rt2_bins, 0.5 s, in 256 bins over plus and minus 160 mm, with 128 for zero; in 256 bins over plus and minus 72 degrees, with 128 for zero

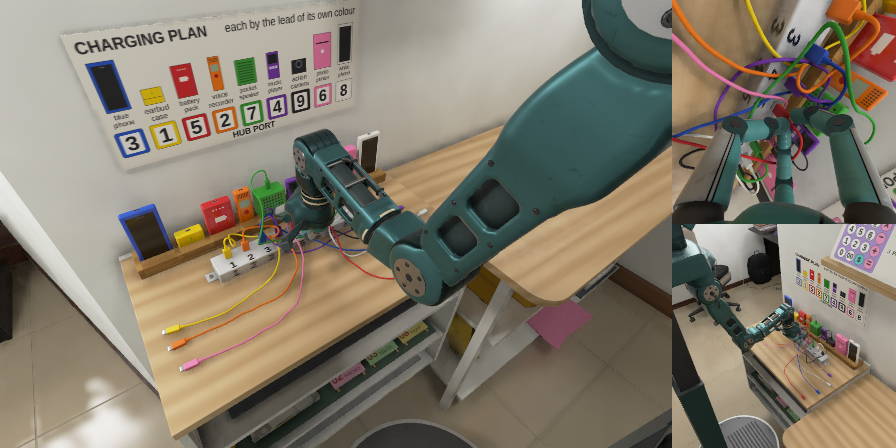R 554 21 66, 66 0 -75, 75 0 66, 8, tips 0 -1 143, 15 9 151, -16 9 151. Base. Camera 10 283 592, 61 -42 -67, -55 -83 1

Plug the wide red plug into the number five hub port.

0 128 128 130 128 127 128 221 128 115 134 130 128 128 128 128 129 128 128 128
